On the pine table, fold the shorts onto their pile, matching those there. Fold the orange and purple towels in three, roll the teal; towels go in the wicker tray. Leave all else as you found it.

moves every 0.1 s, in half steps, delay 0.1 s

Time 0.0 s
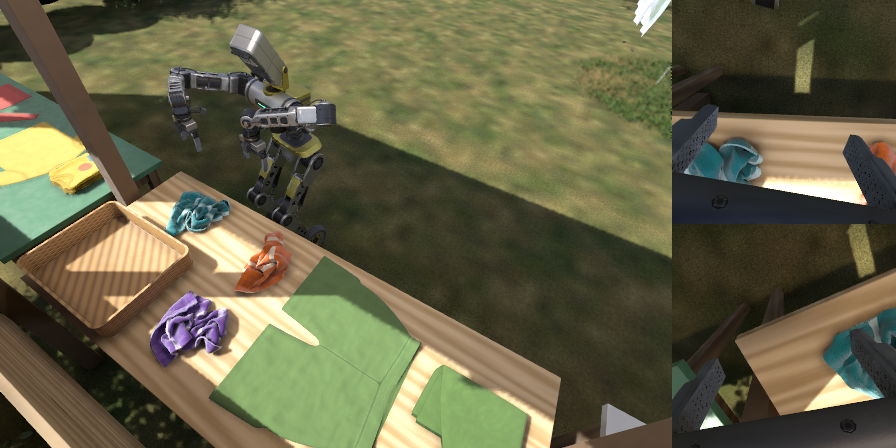C548 R351735569500600500574500433110e329693636 L427734538500600500574500433110e499668534

hold
R499492504 L498492500
R497482510498500500500 L498482498
R493464521496500503500 L495466495498500502500
R490450530 L491450493497500505500
R489438536497500505500e499462536 L489440493495500505500
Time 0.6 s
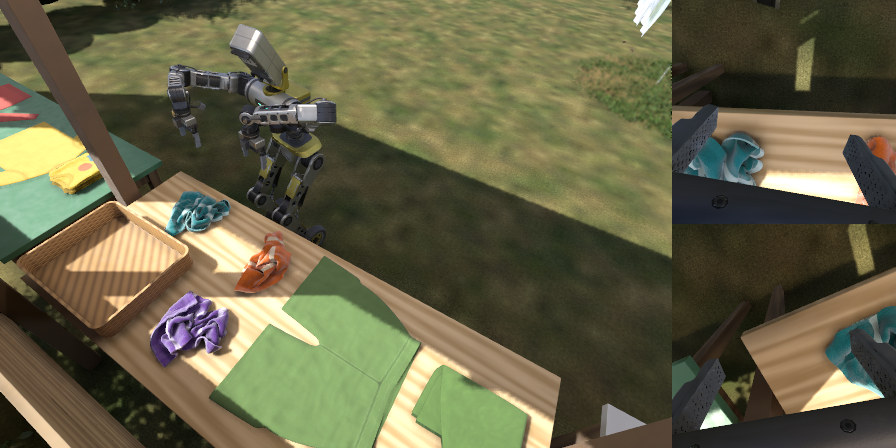C548 R349728573499600498574500433110e328690640 L426727537498600499574501433110e499666536

R489432540497500505500e502450544 L489434491494500503500
R488428542497500505500e505450548 L489430491494500503500
R488428542496500503500e509450547 L489430491495500505500
R487430540496500503500e513452547 L489432491497500505500
R487430540497500505500e517450548 L491432491497500505500
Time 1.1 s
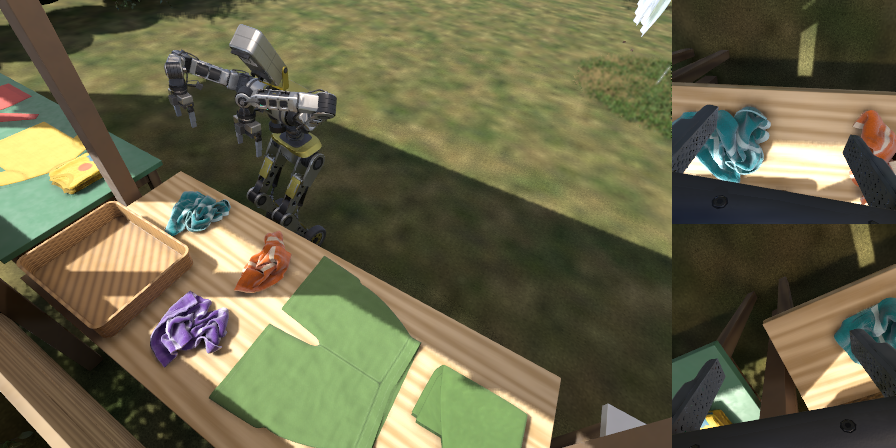C548 R346710584495600494574500433110e330677653 L423709535495600494574500433110e498661540

R488430542497500505500e521450550 L489432491494500503500
R488428542495500505500e521456548 L489430491494500503500
R485428540495500505500e522460545 L489430491497500505500
R487430540497500505500e528458543 L488432489497500505500
R489432540497500505500e527466537 L489436491495500505500
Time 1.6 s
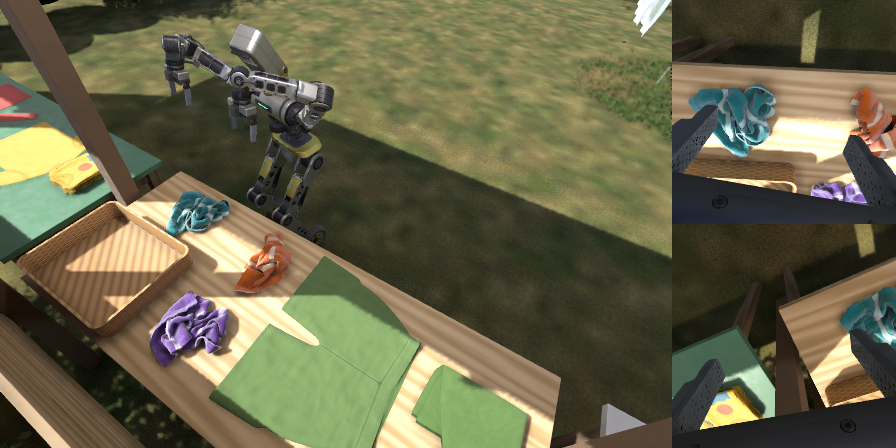C548 R343691595491599490574500433110e336665665 L420690533491599491574500433110e494656544

R489436538496500503500e522474531 L489438493494500503500
R490446532496500503500e522476525 L491448493496500503500
R493460521e519480518 L493462495498500502500
R496478513 L497478496498500502500
R499492504500500502500
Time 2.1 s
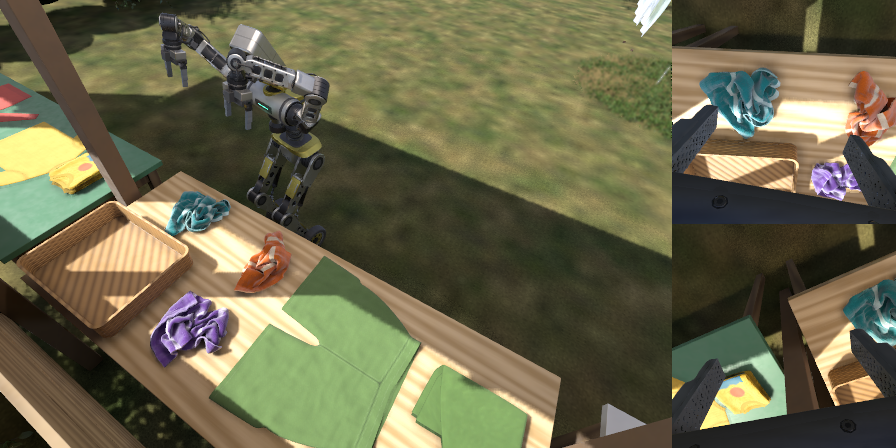C548 R341678602489599487574500433110e341660671 L418678532488599488574500433110e490652548

hold
hold
hold
B500500502
B500500506
B500500512
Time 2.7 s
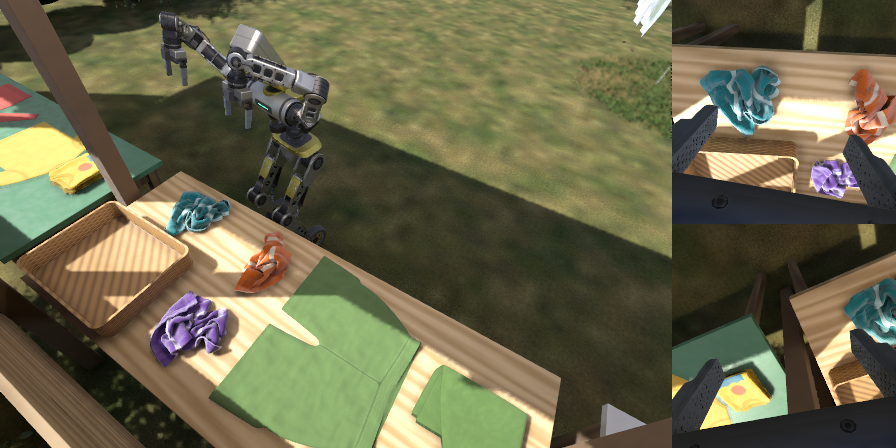C548 R341678602488598487574500433110e340660670 L419678531488598487574500433110e491652548

B500500519
B500500526
R500500498 B500500532
B500500538
L502500500 B500500544
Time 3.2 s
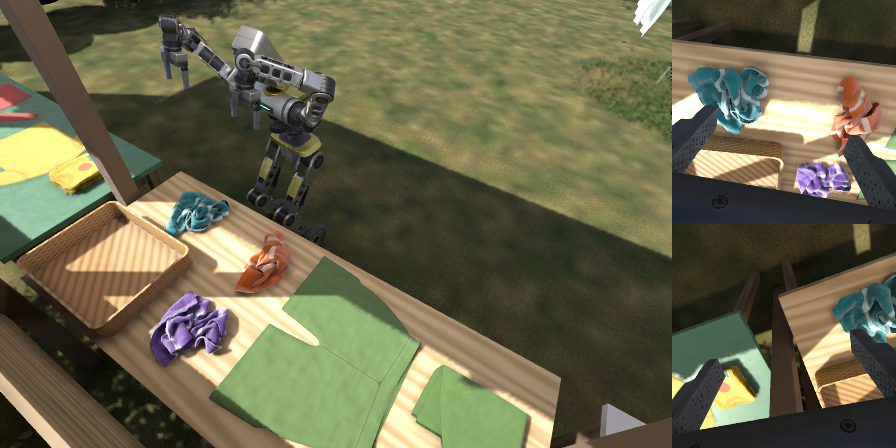C548 R344678592489598486580500440110e338660659 L428678529489598486580500440110e500652553

B500500550
B500500555
B500500559
R502500500 B500500564
B500500568
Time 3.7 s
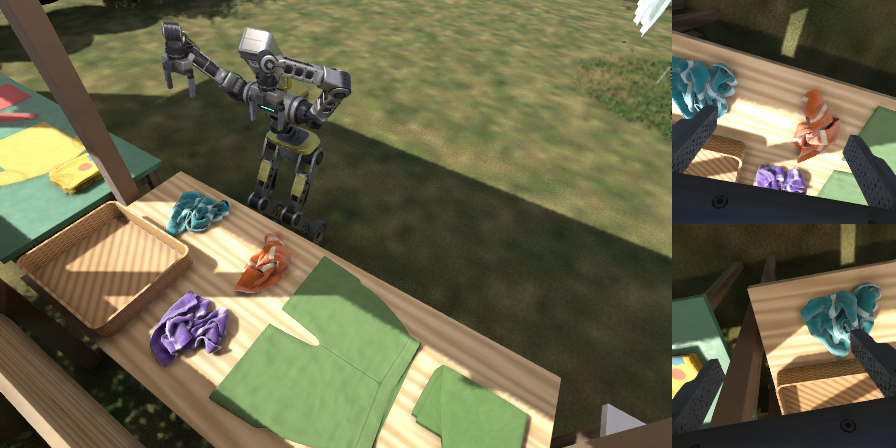C548 R355678573492598484590500457110e336660637 L451678529492598484590500457110e517652567

B500500572
B500500575
B500500578
L502500500 B500500581
B500500583
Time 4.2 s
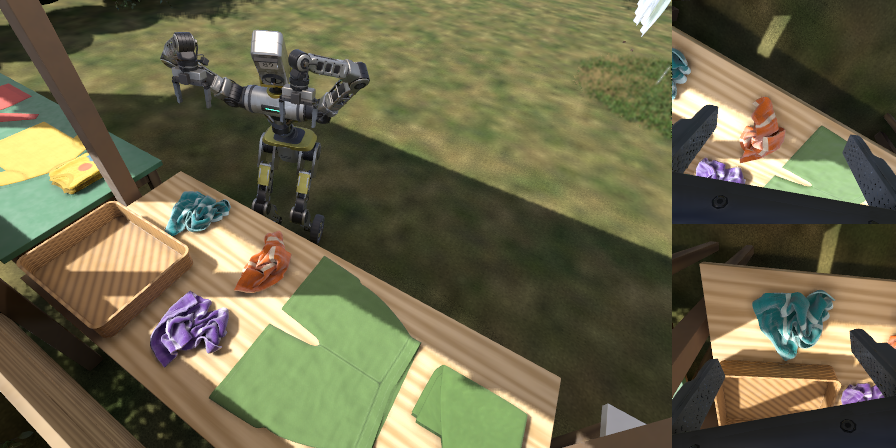C548 R377678551497598483599500484110e340660606 L480678534497598483599500483110e534652590

B500500585
B500500586
B500500587
B500500586
B500500586
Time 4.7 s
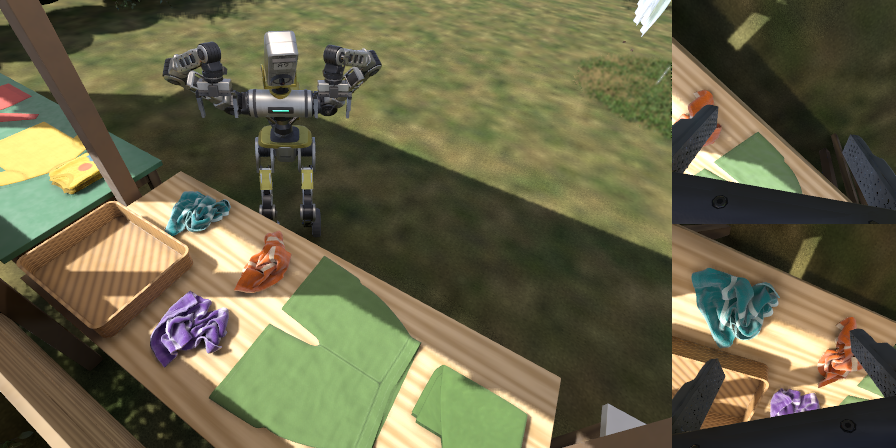C548 R408678535502599483599500516110e356660575 L511678551502598483599500515110e545652621

R500500500 B500500585
B500500584
B500500582
B500500580
B500500577
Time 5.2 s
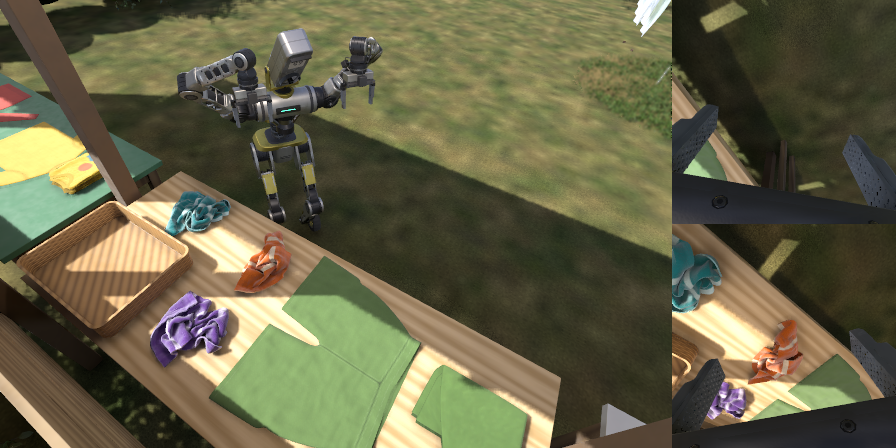C548 R441678528508599485589500545110e379660551 L535678576508598484589500545110e545652652

B500500574
B500500570
B500500566
B500500562
B500500558
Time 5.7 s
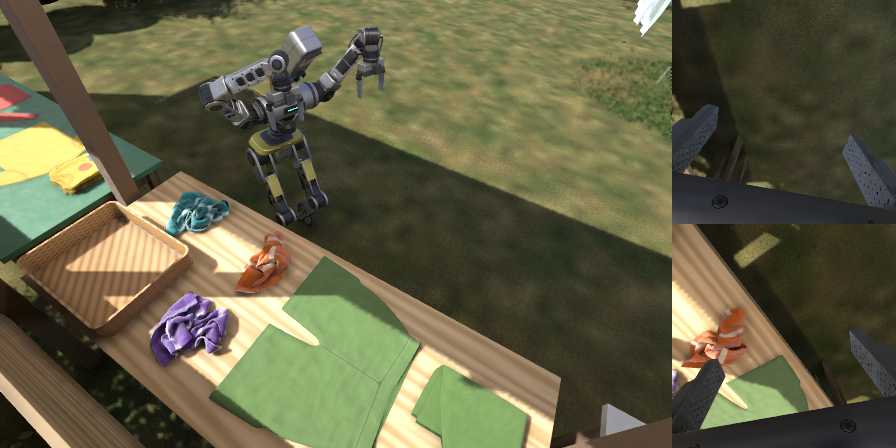C548 R470678531511598487574500567110e404660537 L548678602511598487574500567110e538652678

B500500552
L498500498 B500500546
B500500541
R498500498 L500500498 B500500535
B500500529
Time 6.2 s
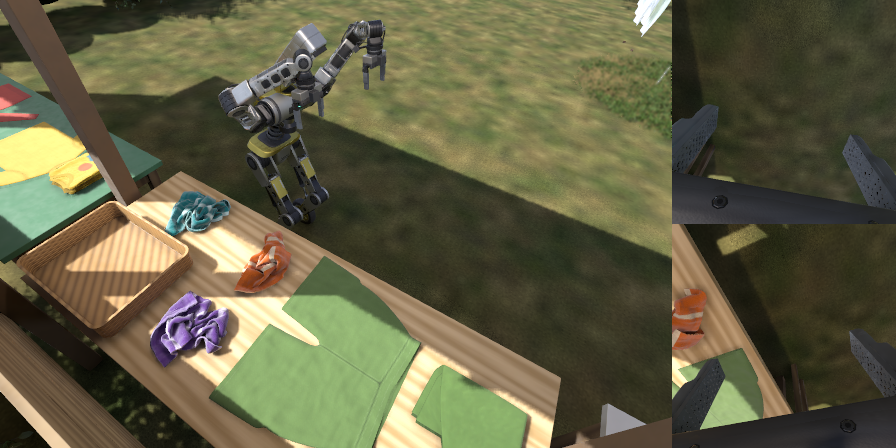C548 R488678537513598489562500578110e419660532 L552678620513598489562500578110e531652691

B500500523
B500500517
L500500498 B500500510
hold
B503500500
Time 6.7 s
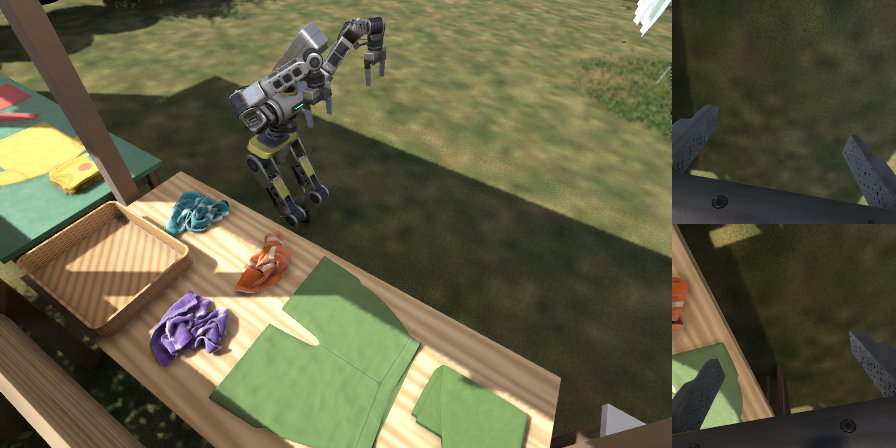C548 R495678541514598490556500583110e427660531 L553678628514598490556500583110e527652697

B508500500
B514500500
B520500500
R500500498 B526500500
B531500500
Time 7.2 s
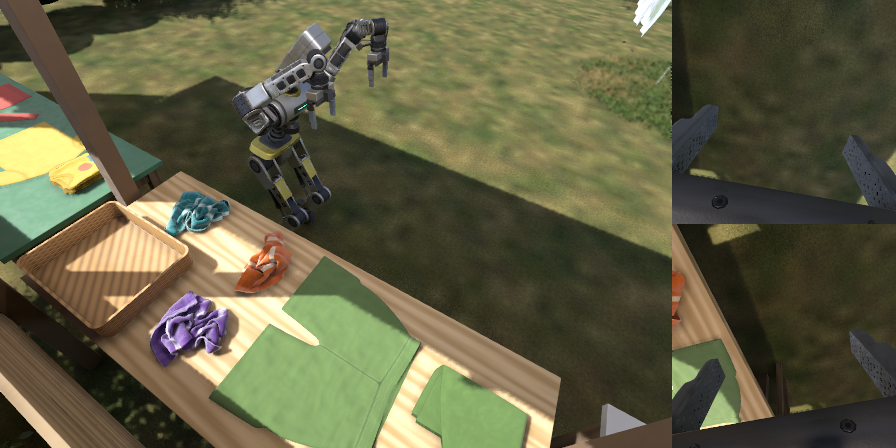C548 R501678537514598490556500583110e434660526 L559678624514598490556500583110e534652692

B536500500
B541500500
B545500500
B550500500
B554500500
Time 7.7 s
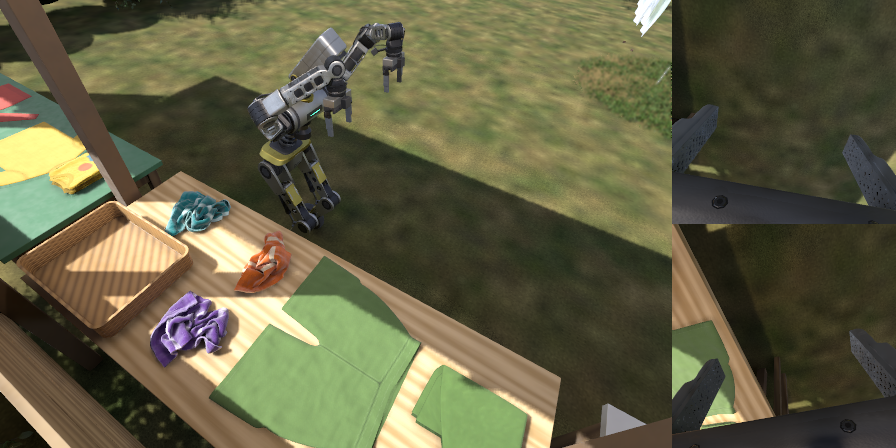C548 R518678525514598490556500583110e452660513 L577678612514598490556500583110e552652680

B558500500
B561500501
B564500501
B567500500
B570500500
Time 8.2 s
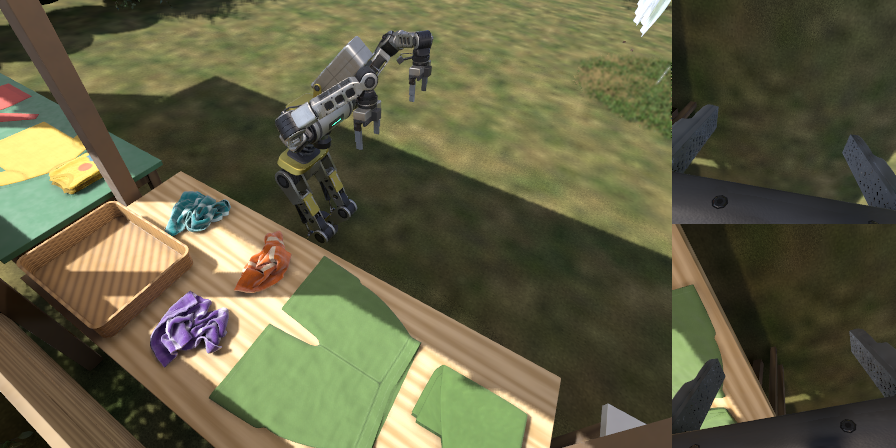C548 R545678507514598490555500583110e480660495 L604678595514598490556500583110e580652661

B572500500
B573500500
B574500500
B575500500
B575500500
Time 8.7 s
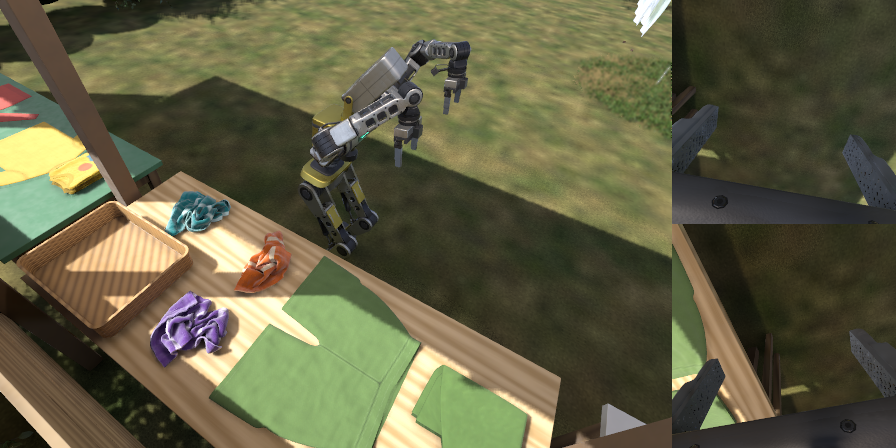C548 R574678488514598490555500583110e506660477 L633678575514598490556500583110e606652644

B575500500
B575500500
B574500500
B572500501
B570500501
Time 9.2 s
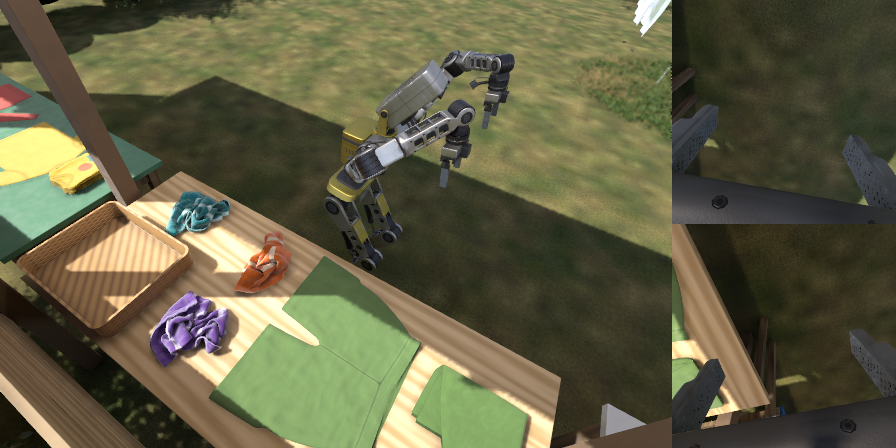C548 R611678463514598490555500583110e546660451 L670678550514598490556500583110e646652617

B568500500
B566500500
B563500500
B559500500
B555500500
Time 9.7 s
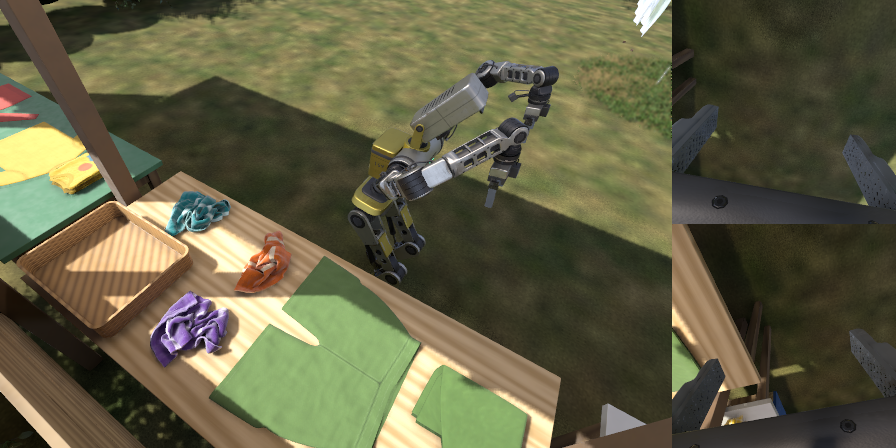C548 R638678445514598490555500583110e570660435 L697678533514599490555500583110e670652602

B552500500
B547500500
B543500500
B538500500
B533500500
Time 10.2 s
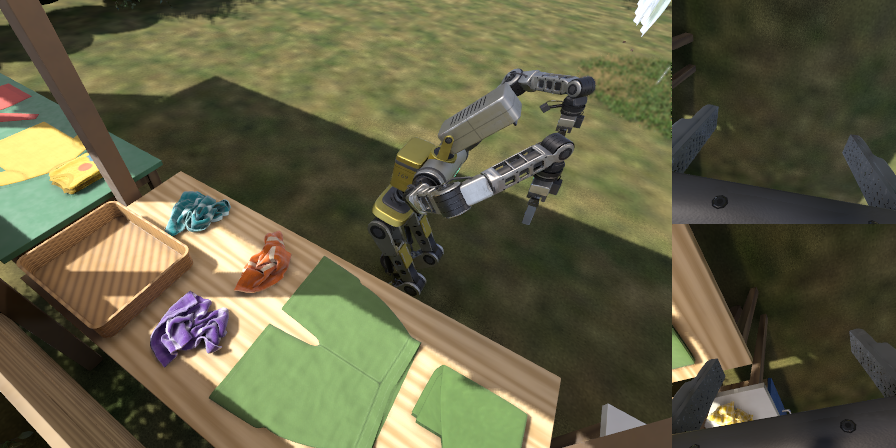C548 R662678429514598490555500583110e596660418 L721678517514598490555500583110e695652584

B527500500
B522500500
B516500500
B511500500
hold
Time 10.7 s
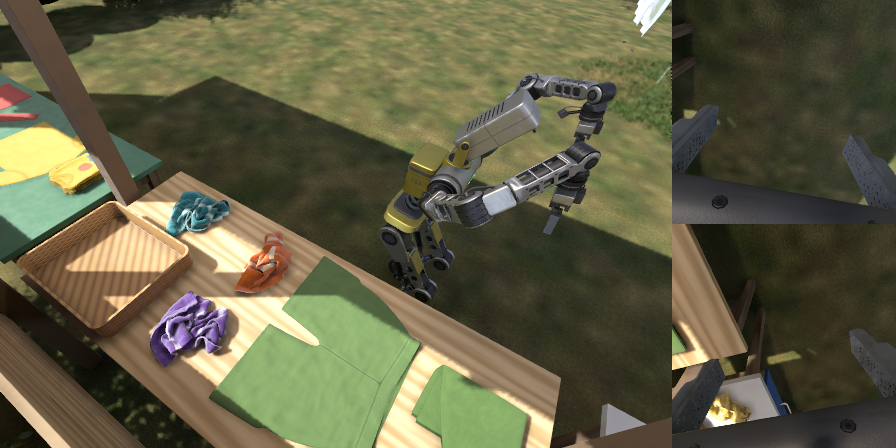C548 R673678422514599490555500583110e605660412 L731678510514599490555500583110e704652578

B501500498
B500500493
B500500485
B500500478
B500500471
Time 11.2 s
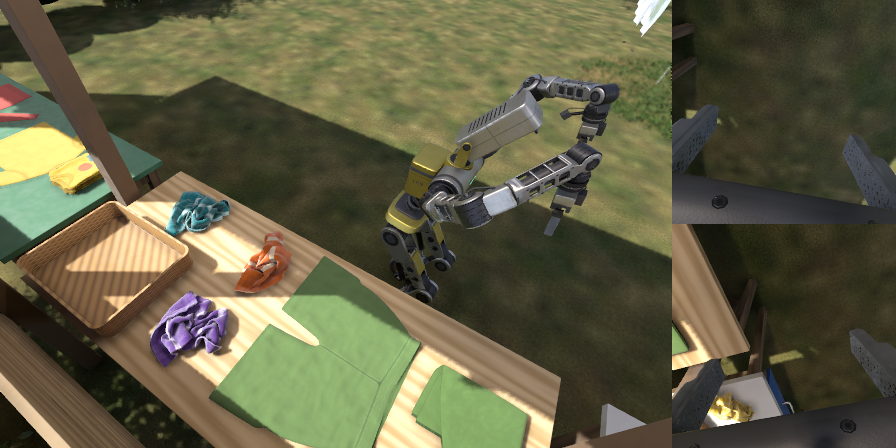C548 R670678420514598490558500582110e601660413 L731678506514598490558500581110e707652575

B500500464
L500500498 B500500457
B501500451
R498500500 B501500445
B500500440
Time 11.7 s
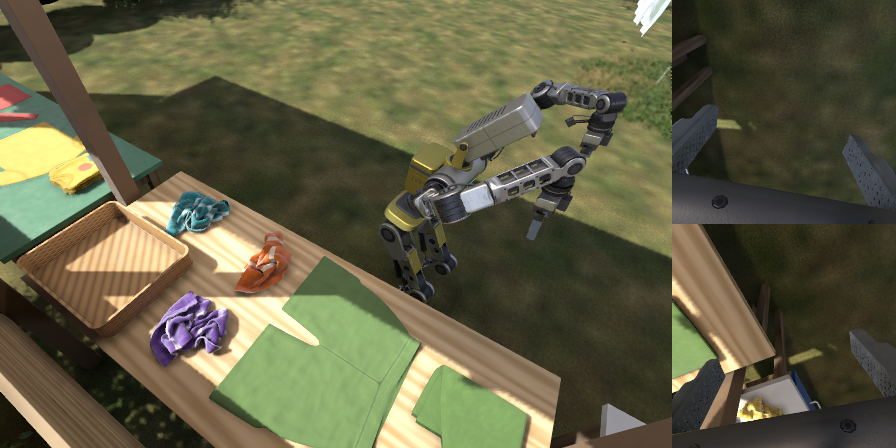C548 R655678414512598488570500572110e583660417 L728678489512598488570500572110e715652560

R498500500 B499500435
B500500431
B500500426
L500500498 B500500423
R498500500500502500500 B500500420
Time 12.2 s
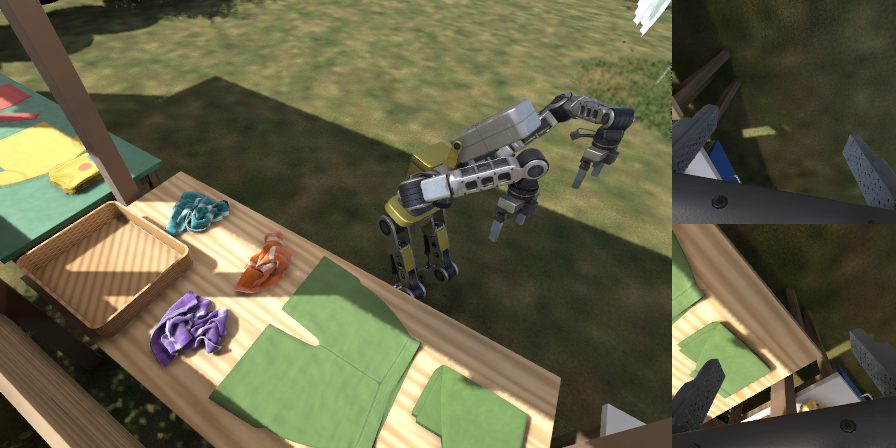C548 R627678409509598485586500552110e558660431 L717678463509599485586500552110e722652534

R498500500 B500500418
B500500416
B500500415
B500500414
B500500414
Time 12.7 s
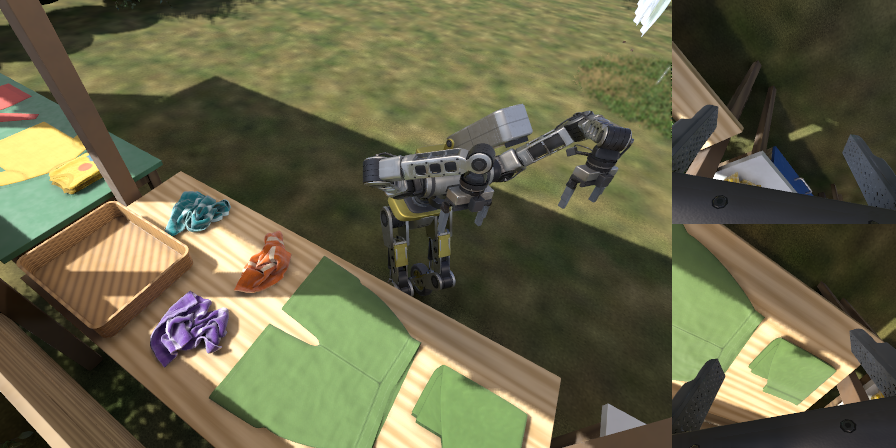C548 R593678413504598483598500522110e534660455 L695678437504599483597500523110e722652503

B500500415
B500500417
B500500419
B500500421
B500500424
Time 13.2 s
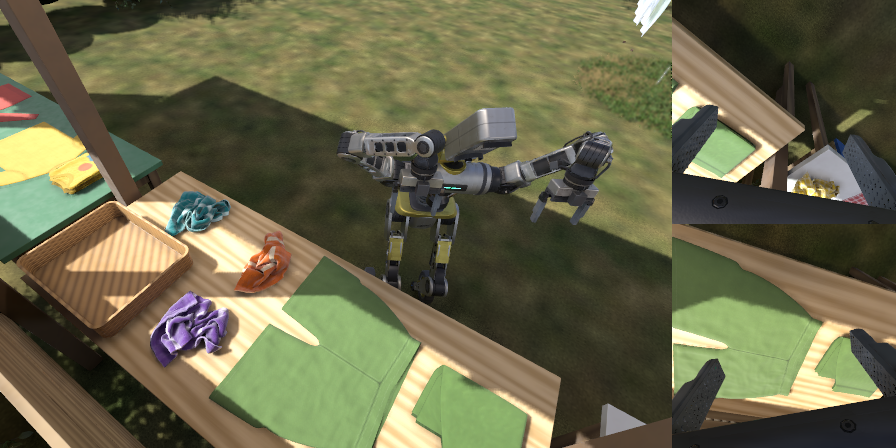C548 R562678428498598483600500491110e519660485 L666678419498599483600500492110e712652473

B500500428
B500500432
B500500437
B500500442
B500500447
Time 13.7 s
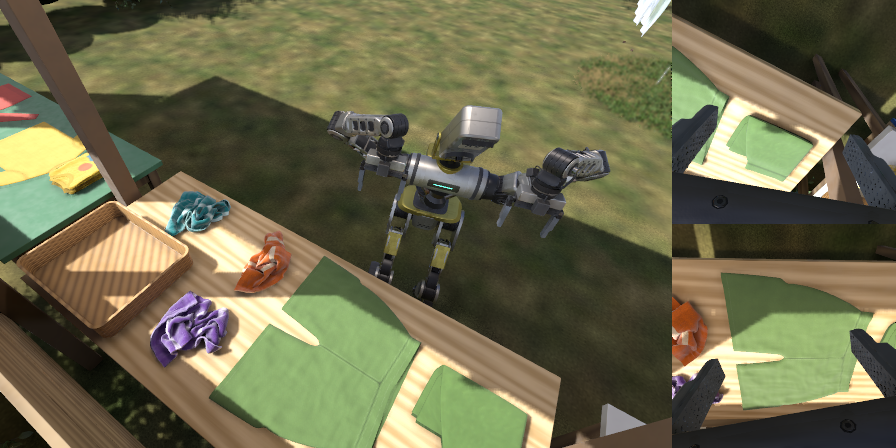C548 R540678446494598484594500466110e513660512 L639678411494599484594500467110e698652452

B500500453
R502500498 L502500500 B500500460
B500500467
B500500473
R500500500500498500500 B500500480
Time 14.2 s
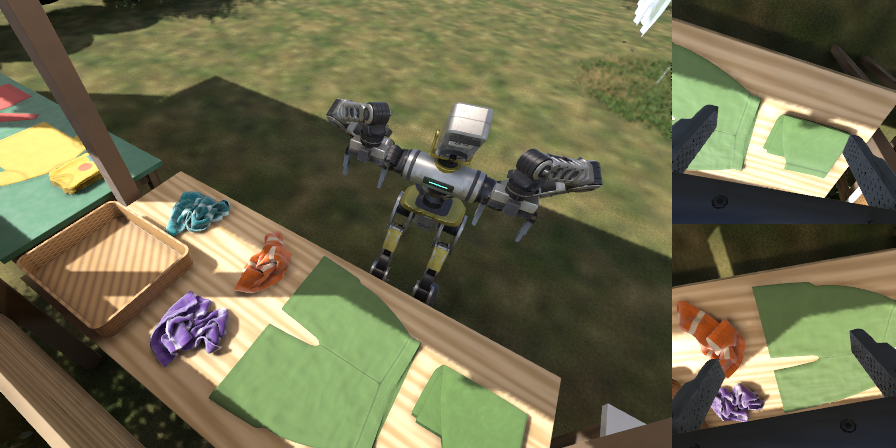C548 R530678459492598485588500452110e514660527 L623678409492599485588500453110e688652442

B500500488
L502500500 B500500495
R502500498
hold
hold
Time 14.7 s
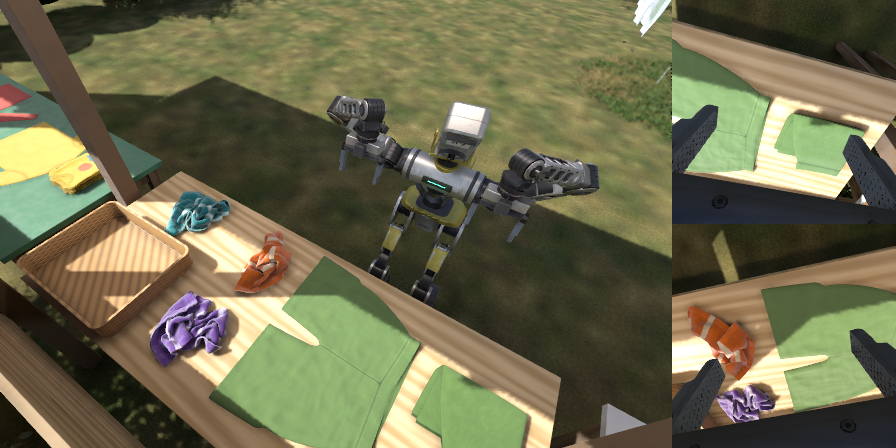C548 R529678462491598485587500450110e514660530 L619678409491598485586500450110e686652441

hold
R498514498 L495514495
R493528495500500500492 L488528488500500500492
R489546491 L479548479
R486560490500500500494 L472560472500500500494e490518469
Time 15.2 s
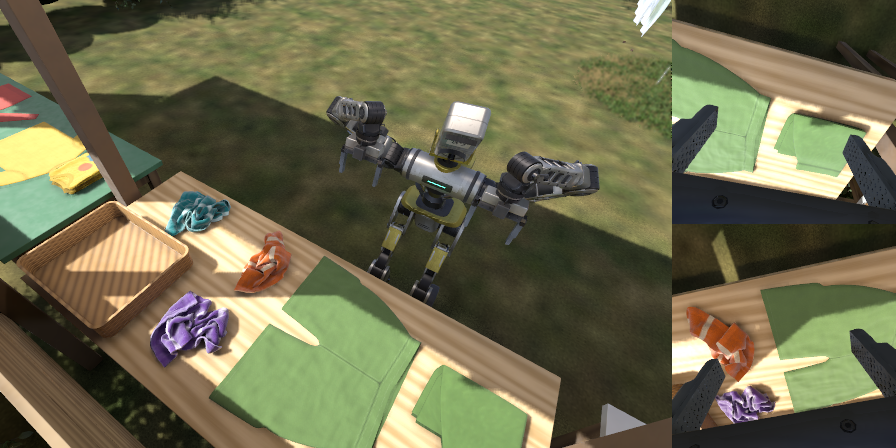C548 R528682461491598485587500450102e512663530 L618682408491598485586500450102e686653439

R486572490 L469572466e488530455
R484578488500502500494 L467576464500502500494e483536452
R484578488 L467578464e480532460
R484578488500500500494 L465578464500500500494e479530463
R484578488 L465578464e476538457
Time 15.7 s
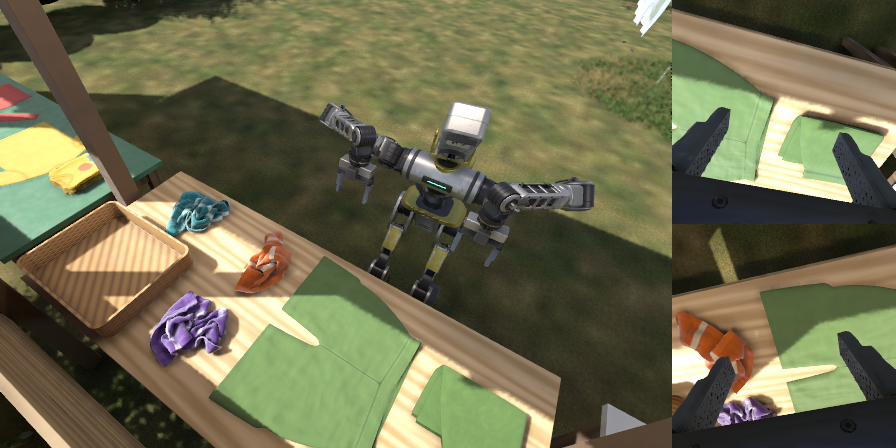C548 R524702458491598485586500449084e505671531 L609701399492599485586500449085e681661427

R482578486500500500493 L465580464500500500493e476542457
R482578488 L467580464e473538465
R484578488500502500494 L467578464498502502494
R484578488 L467576464
R484578488500500500494e487524496 L467578464500500500494e464536471
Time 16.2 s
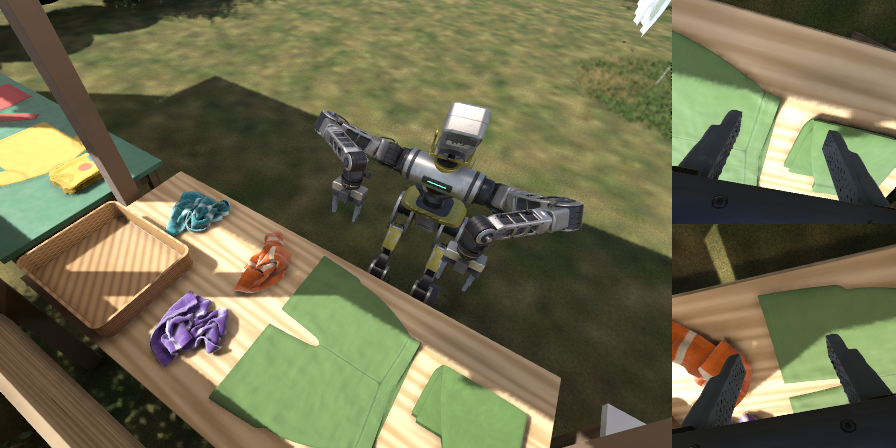C548 R519723455491598485586500449071e501679531 L600723389491598485586500449071e673671418

R484578488e489522495 L465578464500500500500e465560463
R484578488500500498494e491524493 L465578464500502500494e470584456
R484578486 L474562471e479576467
R484572488 L488532486e492540485
R491544493
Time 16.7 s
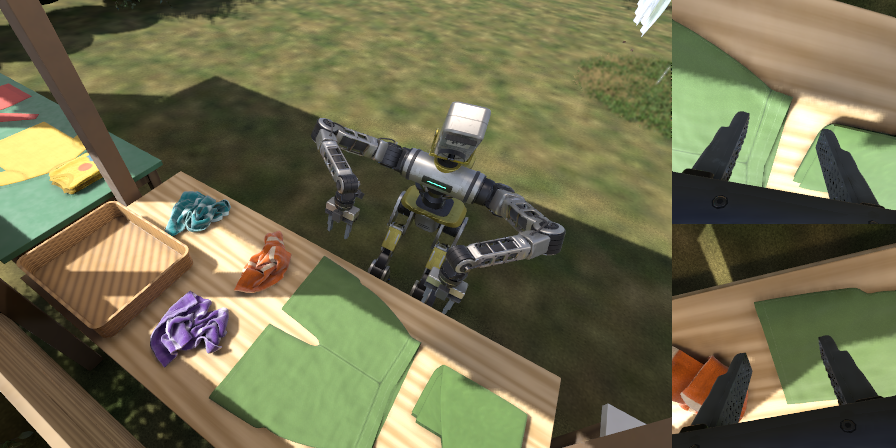C548 R515744451492599486586500449059e498685528 L592741381491599486585500448059e665687410

R498514498
hold
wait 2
L502500500
L506498497498502502500
L509498493498504502500
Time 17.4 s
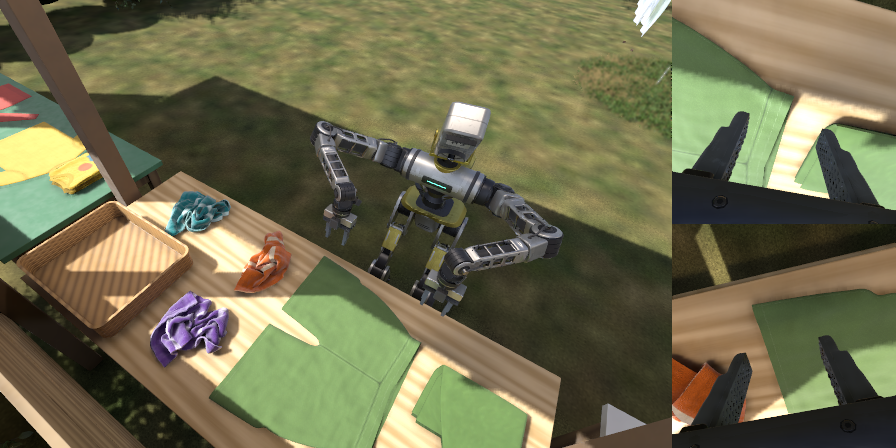C548 R514748451492599485586500449059e498686528 L592741381491599485585500448059e666687410

L513496490496508503500e517490504
L518494485496510503500e523486507
L524492485495512505500e529486508
L528492482495514505500e536486509
L531490479493516507500e540486511
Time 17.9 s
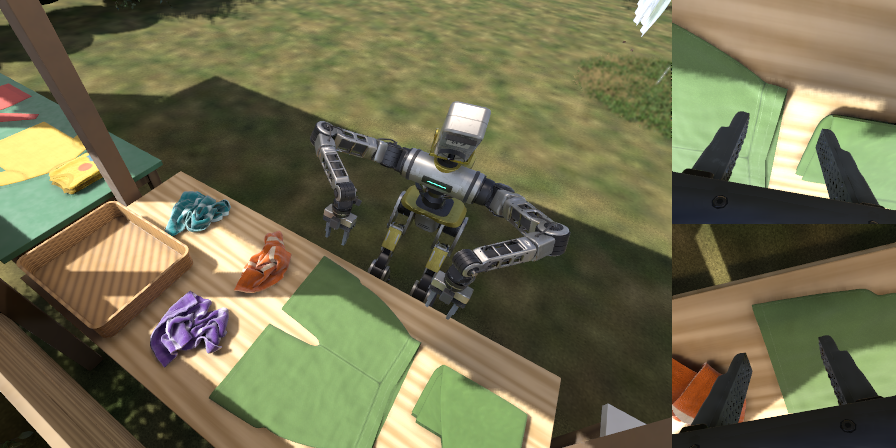C548 R514748451492599485586500449059e498686528 L597740377486597482581501441059e673684412

L535490479493518509500e546486514
L541492478491522509500e551486517
L544490480489524510500e555486521
L546492482489524512500e560490524
L548494483488524514500e564496527
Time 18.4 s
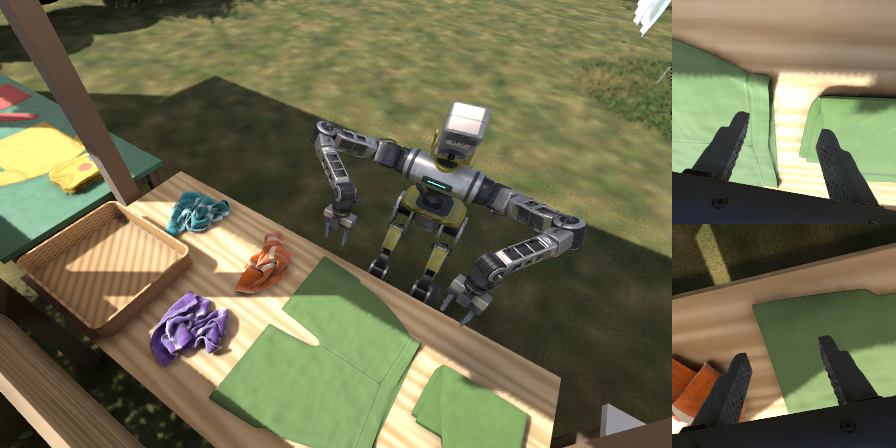C548 R514748451492599485586500449059e498686528 L607737372474594478567501426059e687680417

L548494485486526516500e569500531
L547496491484528518500e569506533
L546498496483528521500e572512537
L540500500479528523500e572522539
L535500505478528527500e570532539
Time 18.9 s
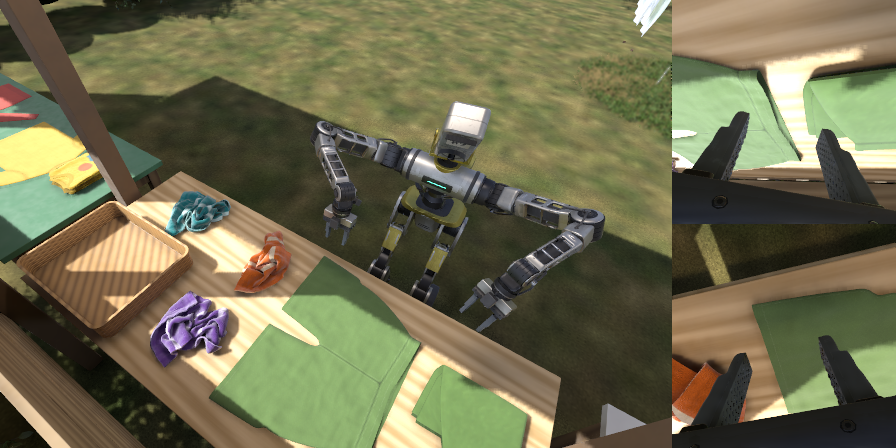C548 R514748451492599485586500449059e498686528 L620736369453585474547499412059e706683426

L529502508474528530500e568540541
L524502511472522532500e564554540
L519500509476514532500e556560537
L517500508482508529500e545564532
L516502502491502525500e538568529
